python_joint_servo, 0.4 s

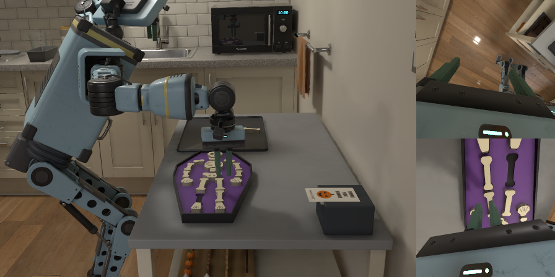R joints 118 103 -85 81 -89 91 83, 309 -722 74, -1 0 -100, -97 24 1, 16. L joints 37 120 19 105 126 -102 24, 376 441 322, 0 0 -100, 0 -100 0, 110. Torso joints 320. Base. Camera -89 -1840 555, 29 91 -31, 95 -31 -3
right.servo_j([2.054, 1.791, -1.482, 1.421, -1.555, 1.581, 1.443])
right.gripper.move(0.016)
left.servo_j([0.641, 2.088, 0.340, 1.840, 2.192, -1.783, 0.412])
left.gripper.move(0.110)
torso.move(0.320)
base.move(0.000, 0.000, 0.000)

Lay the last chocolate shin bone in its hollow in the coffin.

right.servo_j([2.012, 1.721, -1.433, 1.660, -1.549, 1.581, 1.546])
